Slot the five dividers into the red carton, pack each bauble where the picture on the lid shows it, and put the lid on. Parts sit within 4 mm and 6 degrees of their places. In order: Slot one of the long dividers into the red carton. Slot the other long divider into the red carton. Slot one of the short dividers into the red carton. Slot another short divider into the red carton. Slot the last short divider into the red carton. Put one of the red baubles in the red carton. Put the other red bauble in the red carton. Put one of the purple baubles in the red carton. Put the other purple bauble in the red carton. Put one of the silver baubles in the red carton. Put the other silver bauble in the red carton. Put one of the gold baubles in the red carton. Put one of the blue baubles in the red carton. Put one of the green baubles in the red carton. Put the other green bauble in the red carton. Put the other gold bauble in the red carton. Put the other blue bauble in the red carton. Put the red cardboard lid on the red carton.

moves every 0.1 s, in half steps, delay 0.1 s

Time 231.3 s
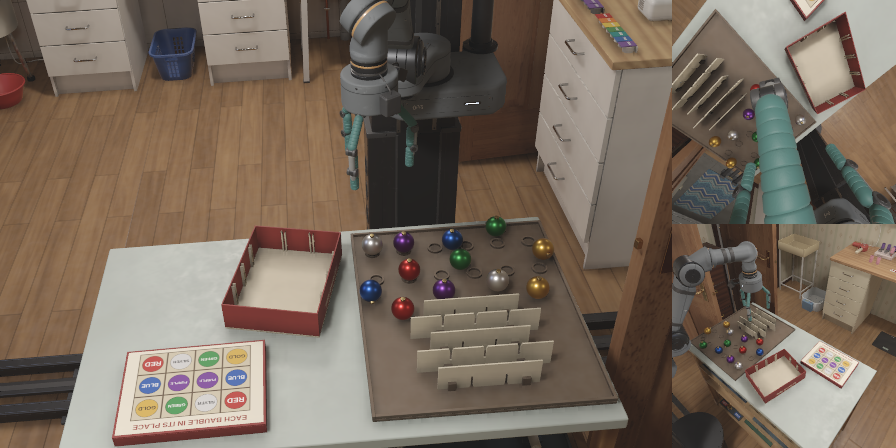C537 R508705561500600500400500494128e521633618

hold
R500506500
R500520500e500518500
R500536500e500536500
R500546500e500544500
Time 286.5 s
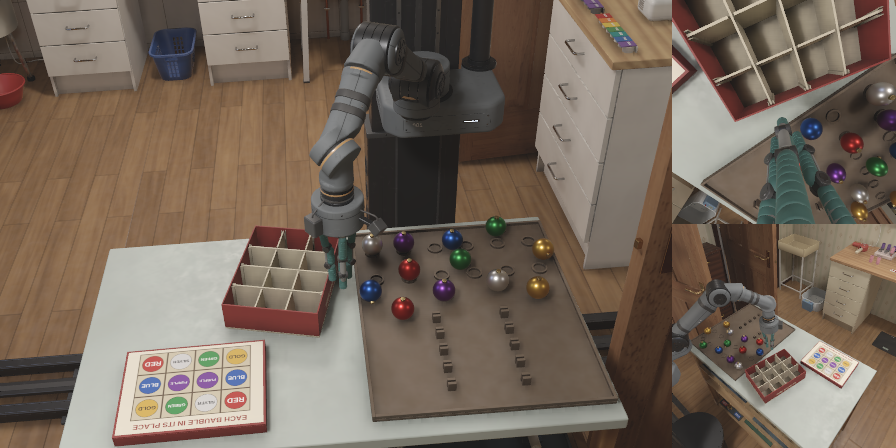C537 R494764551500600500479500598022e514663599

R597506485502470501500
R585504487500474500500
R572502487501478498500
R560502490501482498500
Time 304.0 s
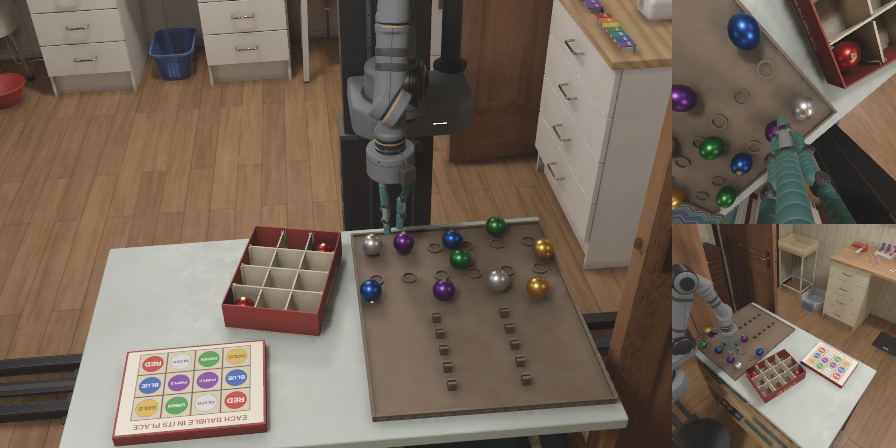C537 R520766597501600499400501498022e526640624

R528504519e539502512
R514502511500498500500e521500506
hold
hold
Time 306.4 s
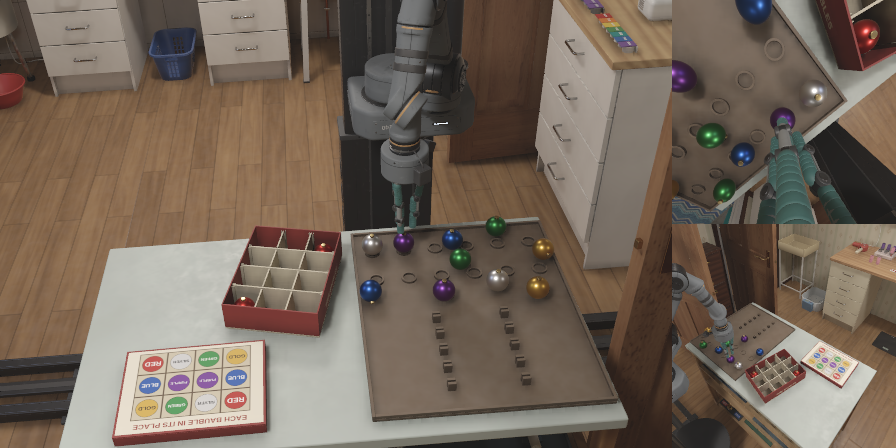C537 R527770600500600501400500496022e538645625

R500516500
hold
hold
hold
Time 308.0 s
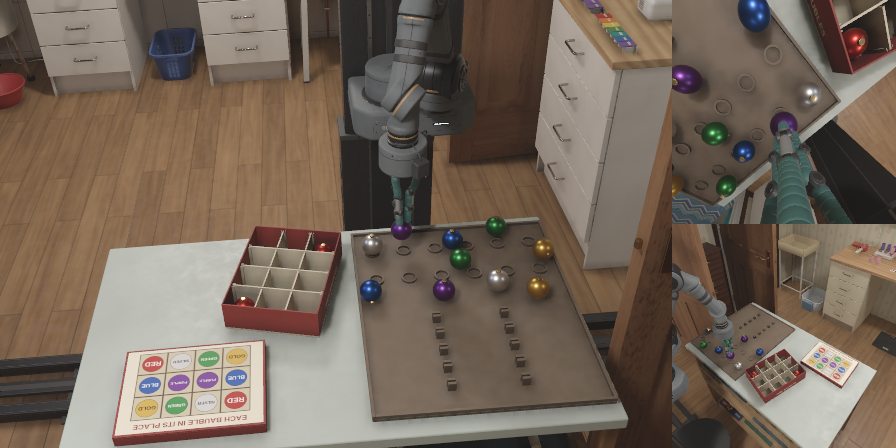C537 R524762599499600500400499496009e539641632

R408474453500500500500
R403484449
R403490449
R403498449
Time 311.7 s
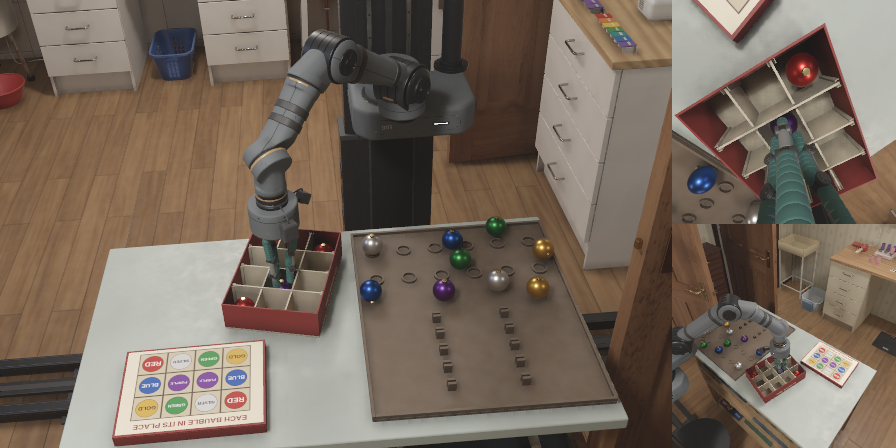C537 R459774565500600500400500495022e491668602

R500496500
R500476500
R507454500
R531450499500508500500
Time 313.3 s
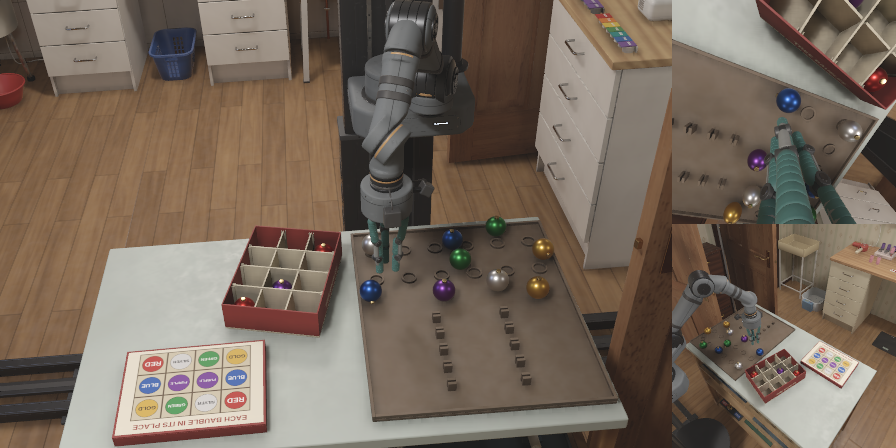C537 R518764561500600500409500542022e530655607

R593510493500522497500
R584512496500520497500
R572510494500516500500
R558508496500514500500
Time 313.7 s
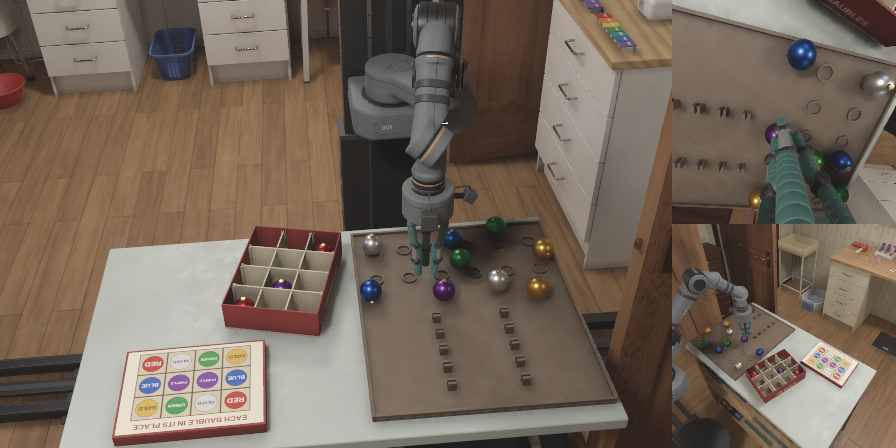C537 R537766560500600500417500556022e542656607

R545508497498510499500
R524506498498506499500
hold
R500498500
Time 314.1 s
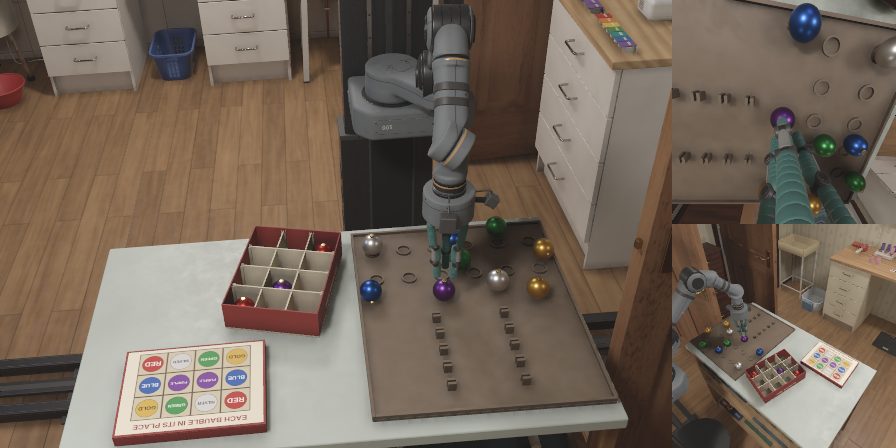C537 R545768559500600499421500561022e549658607

hold
R500500500
hold
R500508500
R500522500503500500500
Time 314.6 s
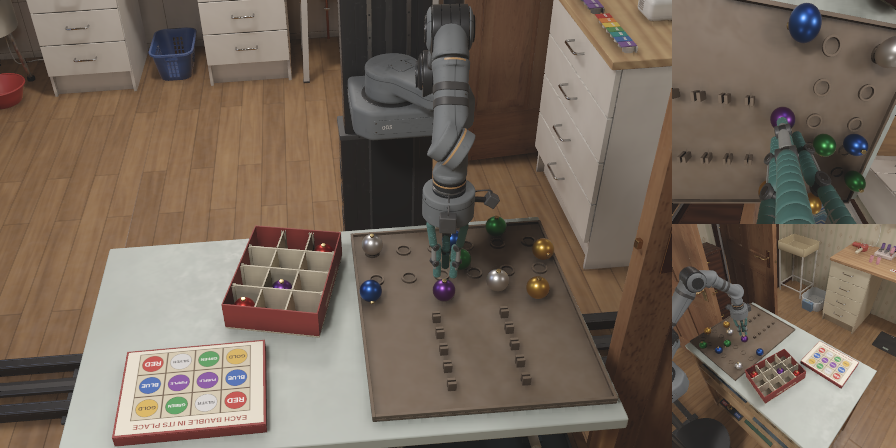C537 R545767559500600499421501561022e549658607

R500532500
R498530499
R500520500
hold
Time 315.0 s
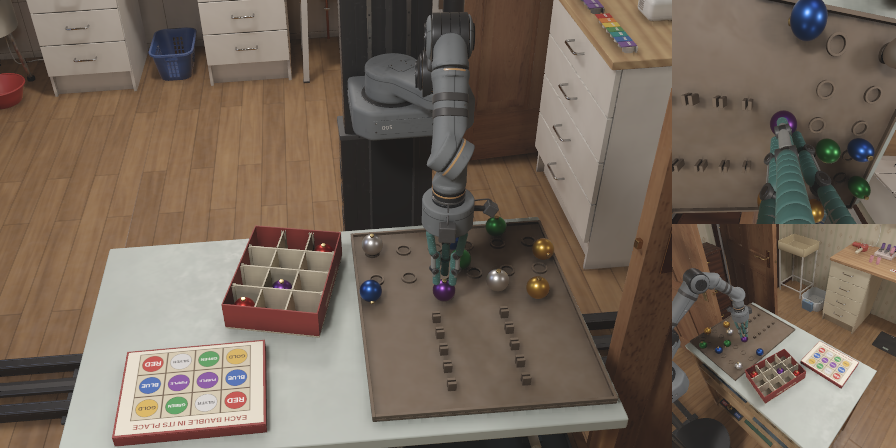C537 R545773559500600501421500561022e548661604

hold
hold
R498500499500500500486
hold
R500500500
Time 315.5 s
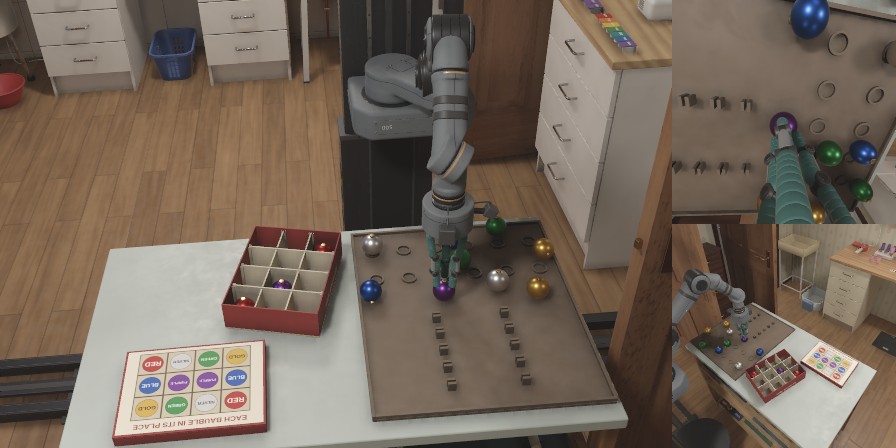C537 R545774559500600500421500561022e548661603

hold
hold
hold
R500496500
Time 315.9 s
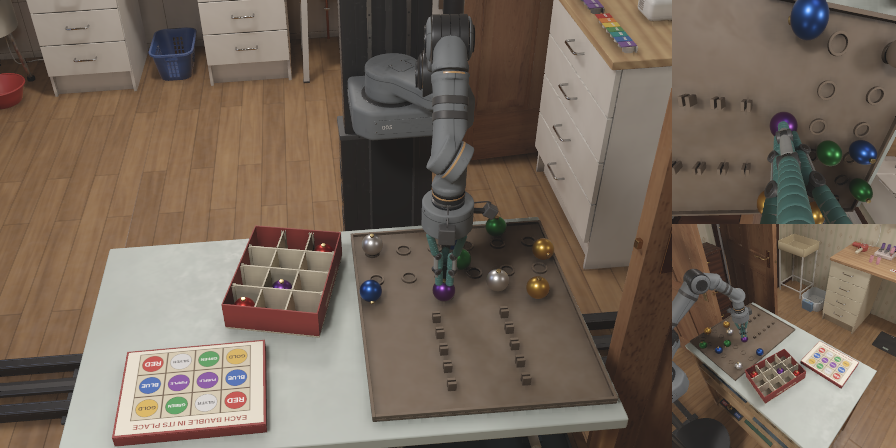C537 R545774559500600500421500561009e548661603

R500474500500500500497
R497450500
R482432504
R463426509
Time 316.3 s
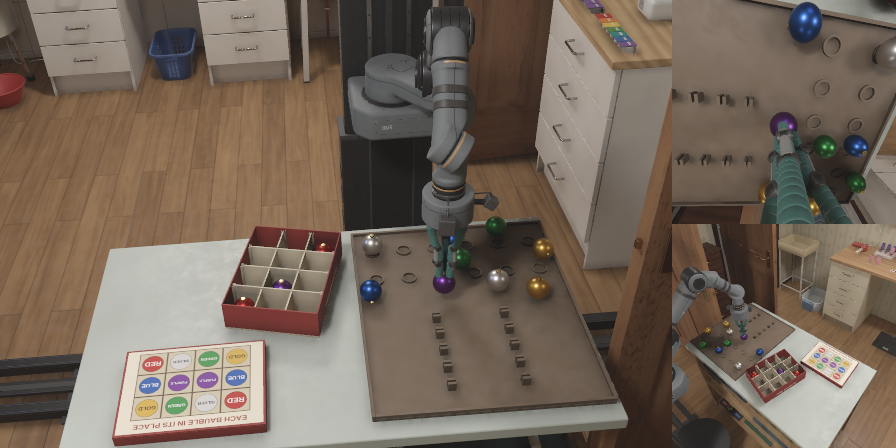C537 R544767559500600500421500561009e548658606

R432442516e469472531
R410462522
R399476527
R397484527502500501500
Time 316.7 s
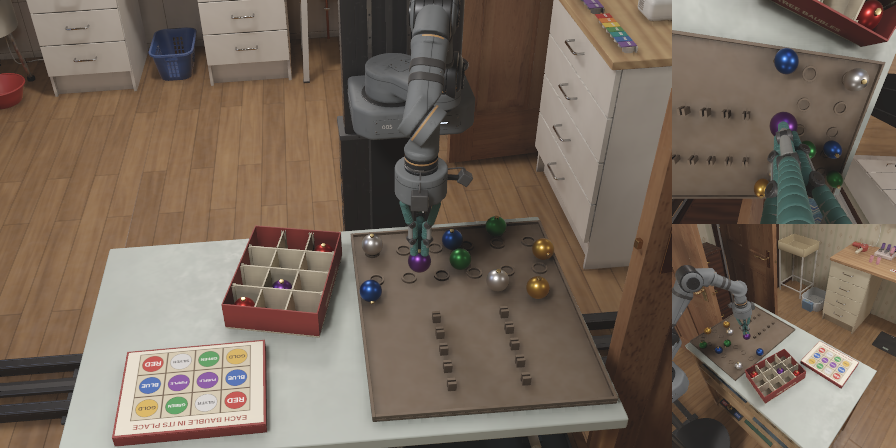C537 R526755564500600500421501561009e539651613

R395492526
R397498527
R397504527
R395504526
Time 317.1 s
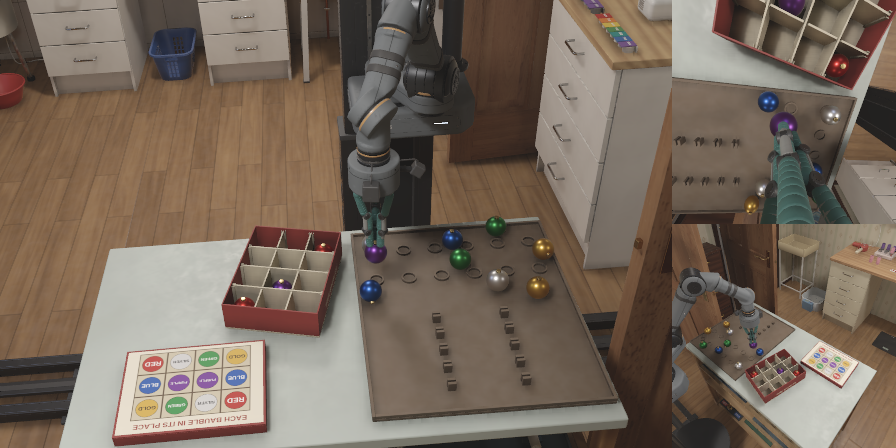C537 R507754569500600500421500561009e529649615

R395504526
R397504527
R399504527
R405504523
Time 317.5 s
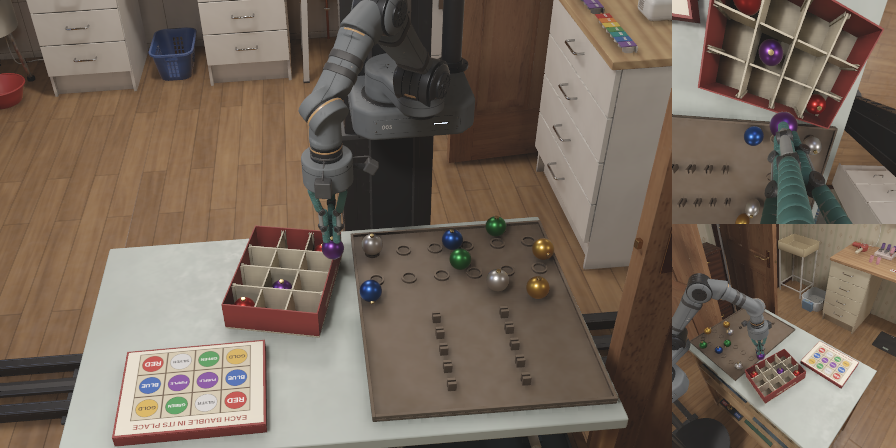C537 R484755575500600500421500561009e516650615

R414504520
R425504519
R439502517
R453500512
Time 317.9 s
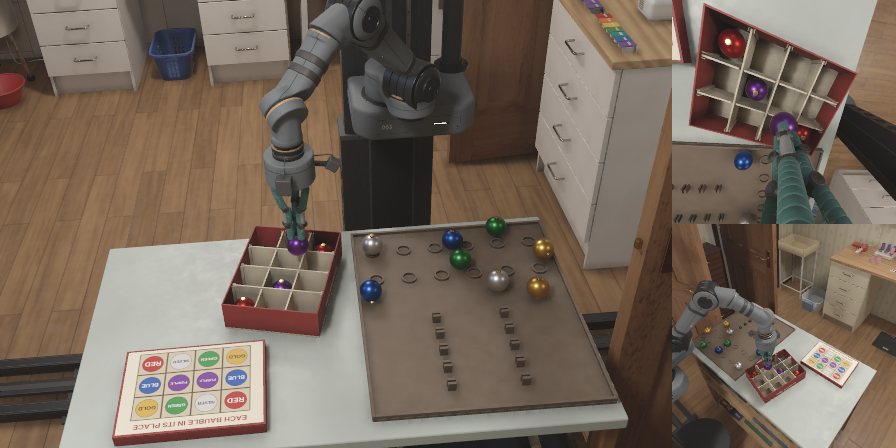C537 R467756580500600500421500561009e503652616

R475500506
R492500501
hold
hold
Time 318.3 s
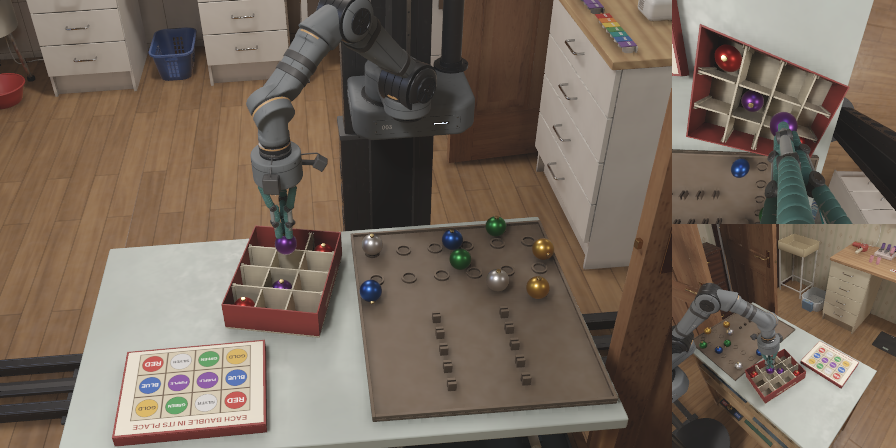C537 R462756581500600500421500561009e499653616

R502522501
R502544501499500502500
R501556498
R501558498
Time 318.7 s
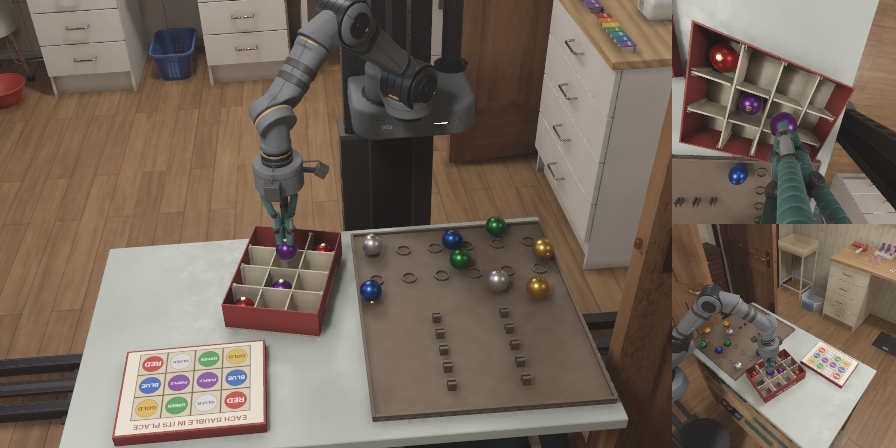C537 R462762581499600500421500561009e498654615

R500552500500500500500
R499542502
R502530501
R502522501
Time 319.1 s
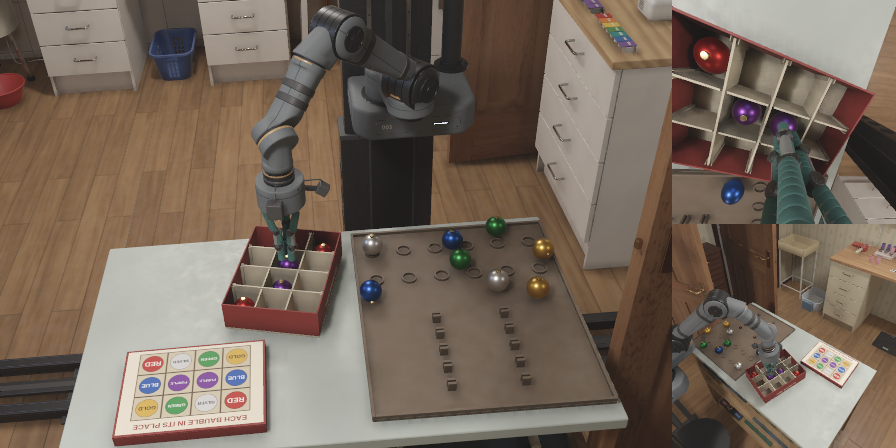C537 R462772581500600500421500561009e495660612

R500512500
hold
hold
hold
R500500500500500500513
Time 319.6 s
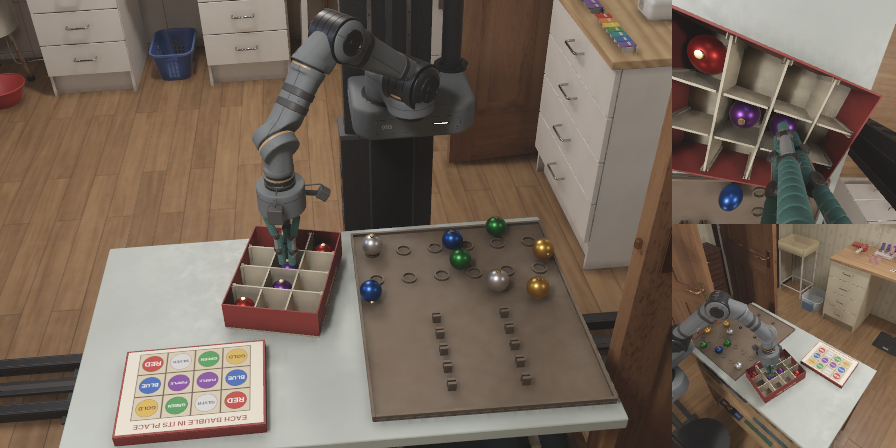C537 R462774581499600500421500561009e495661611

hold
hold
hold
hold
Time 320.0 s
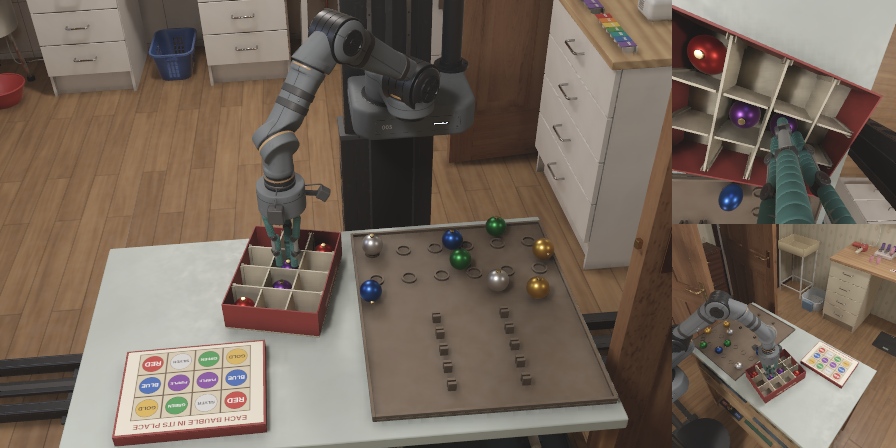C537 R462774581500600500421500561022e495661611

hold
R501486498
R503460500
R521448499500504500500
R552454494500510500500
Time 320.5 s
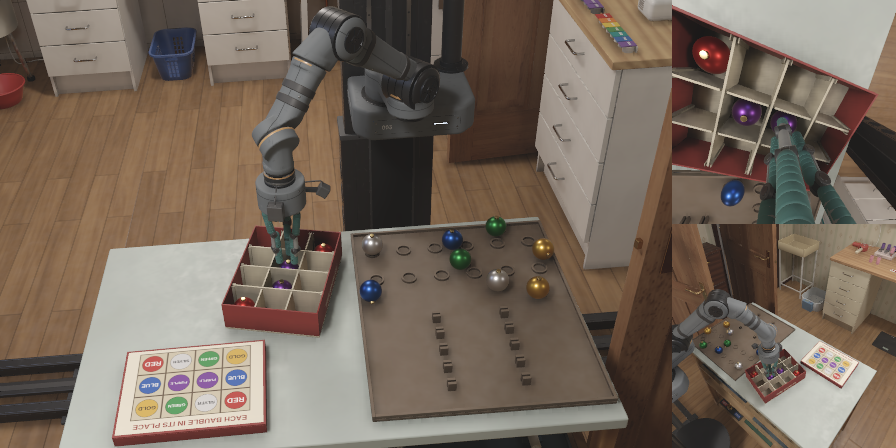C537 R462771581499600500421500561022e496659612

R581470489500514500500
R598484487501516498500e574488506
R604494486503518500500e574490501
R607498486502520501500e573488500
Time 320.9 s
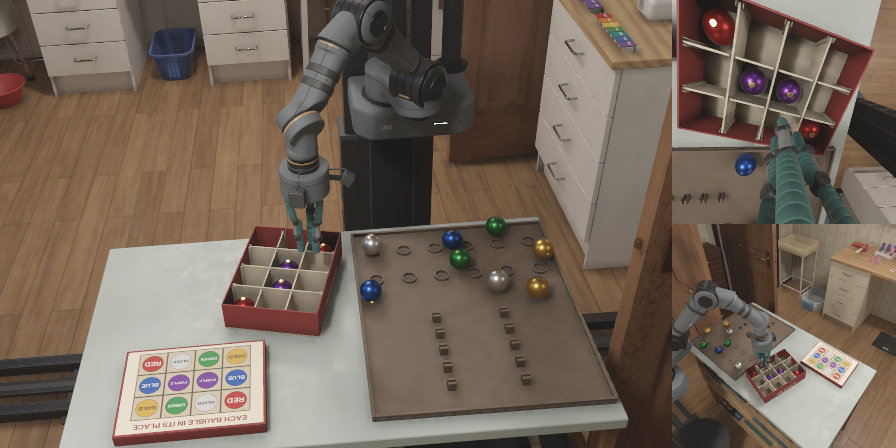C537 R480763578500600500428500569022e513653614

R605500484500518500500e570492500
R605500487501518498500
R605502487501520498500
R607502486500520500500
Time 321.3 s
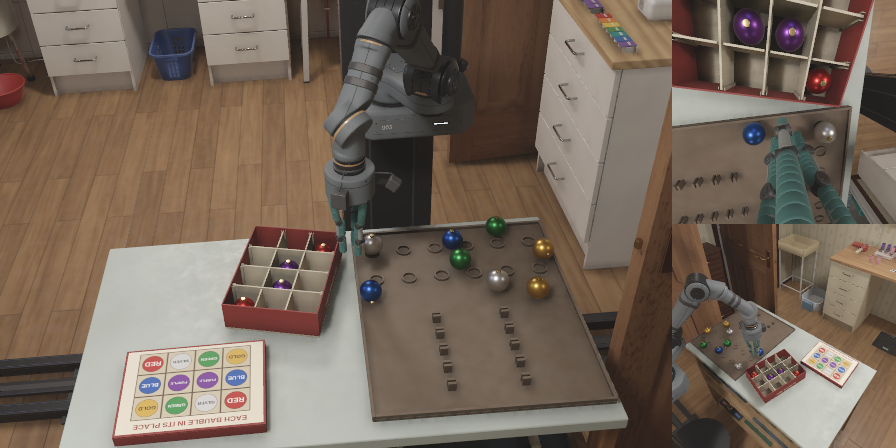C537 R500763576499600500437499578022e524652615

R607502486500518500500
R607502486500518500500
R605502487501518498500
R607502486501518498500
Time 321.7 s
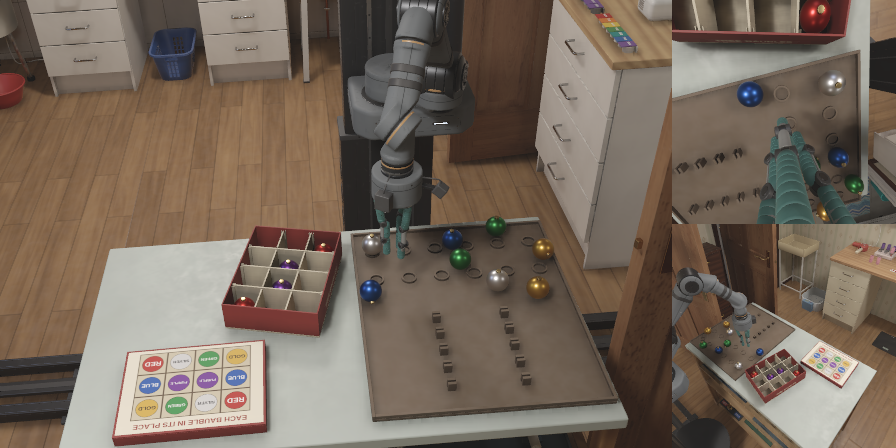C537 R523764572499600501449499586022e538652615

R605502484498520499500
R607502486498520499500
R604504486498518499500
R601508486500518500500
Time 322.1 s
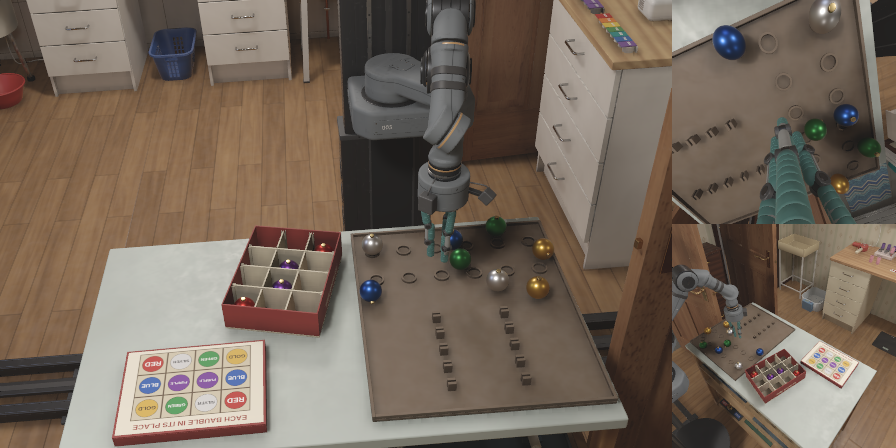C537 R546764569499600501462499592022e551654614

R592510487500518500500
R583510490501514498500
R569510492500512497500
R554510491498510499500
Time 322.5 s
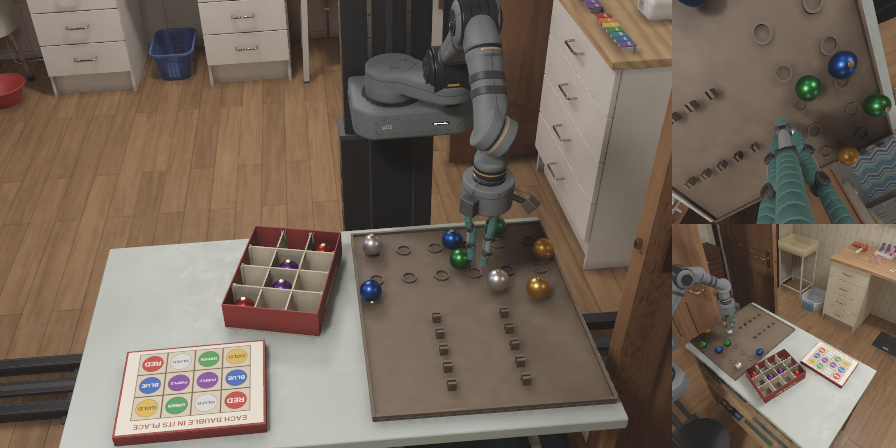C537 R566766567499600502473498596022e563658613

R538506493498506499500
R517502498
hold
hold
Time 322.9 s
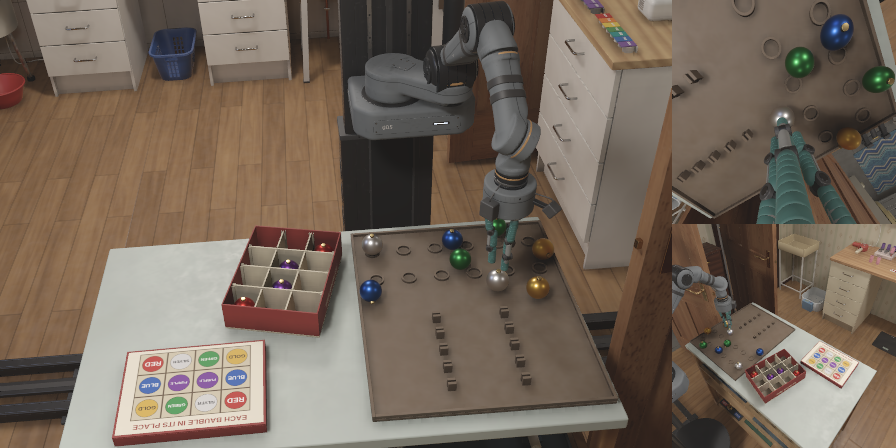C537 R575767565499600501478499598022e567660612

hold
R494492495
R487484490498500499500
R489486494
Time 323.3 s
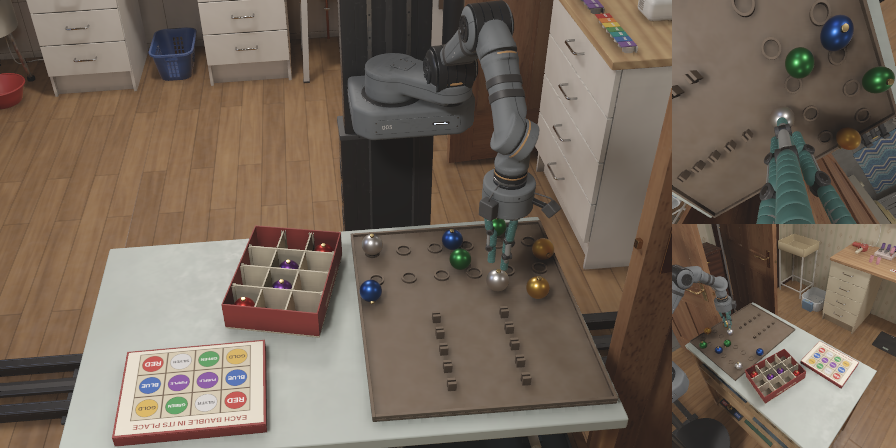C537 R574767565500600501478499598022e567659612

R496496499
hold
hold
R514500505499500502500
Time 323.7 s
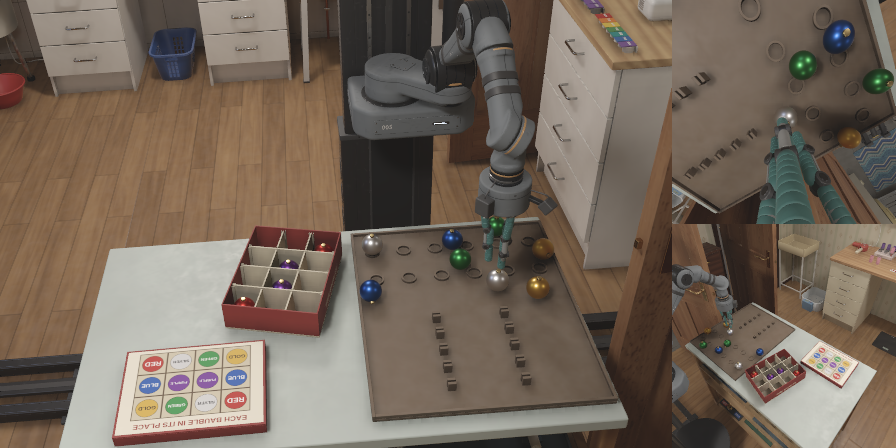C537 R572765564500600500478500598022e566659613

R523498513
R520498510
hold
hold
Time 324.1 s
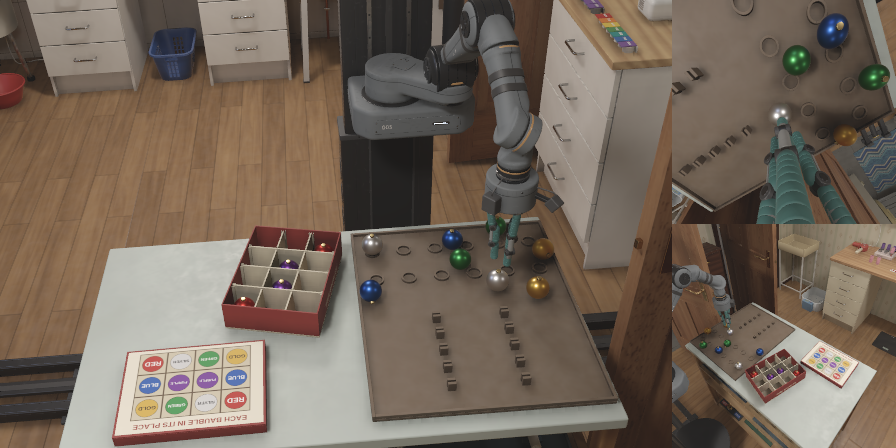C537 R576765566500600500478500598022e568658614

hold
R492500501
R487502500
R488502499499500502500
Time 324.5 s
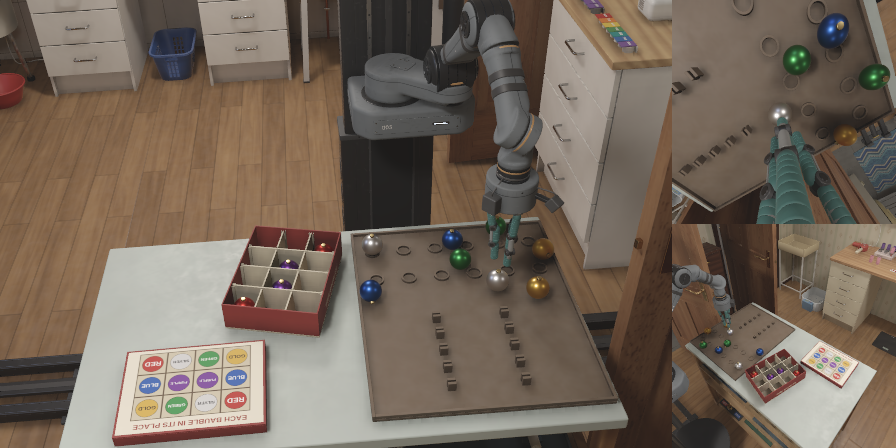C537 R575765566500600500478500598022e568658614

hold
hold
R498498496501500498500
R494498491
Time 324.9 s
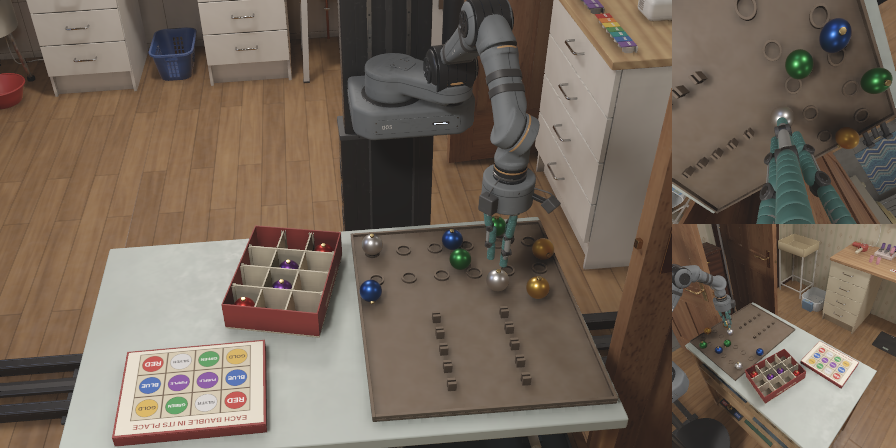C537 R574765566499600499478500598022e567658614

R494498491
hold
hold
hold
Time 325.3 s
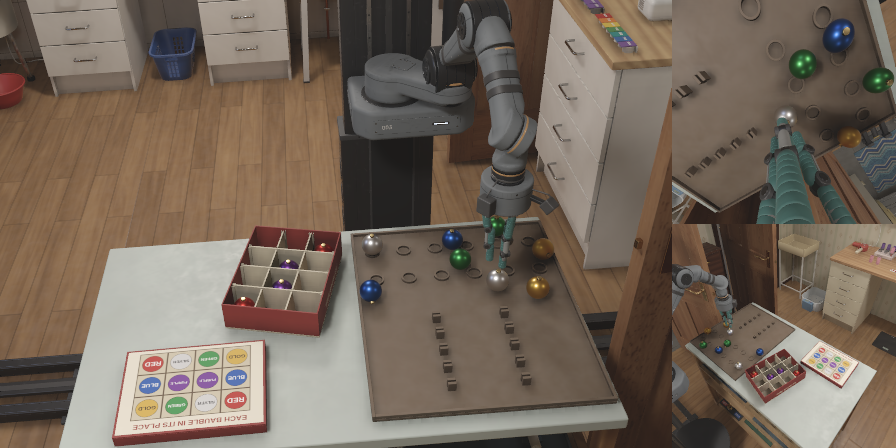C537 R573765564500600500478500598022e566658613

R496504502503500482500
R492506504505500466500
R486504502506502462500
R487502500505500461500
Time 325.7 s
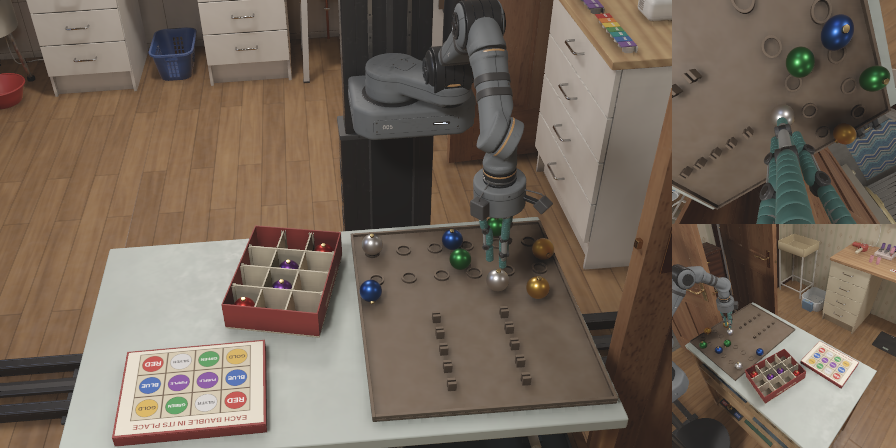C537 R573766565511599502478500598022e561658611

R492502501505500461500e438518476
R492504501505500464500
R494502501504500475500
hold
